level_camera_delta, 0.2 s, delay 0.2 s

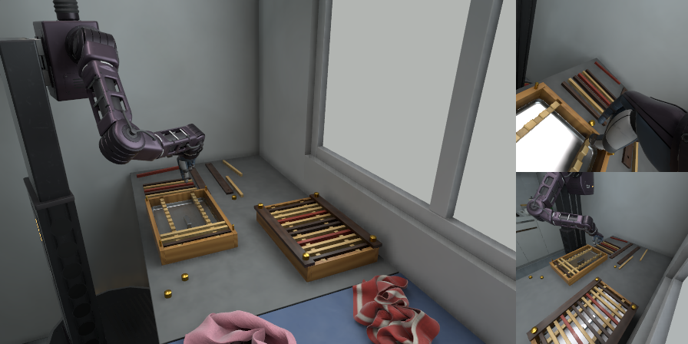R -260 496 1151, 0 100 0, -44 0 90, 11, tips 13 23 104, 13 56 105, 6 37 62, -8 34 56, -18 33 50. Base. Camera 614, 0 38 92, 100 1 0

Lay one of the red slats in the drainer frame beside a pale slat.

R500500502500500500501t500499500i500500500m500500500r500500499l500500500 B504542581
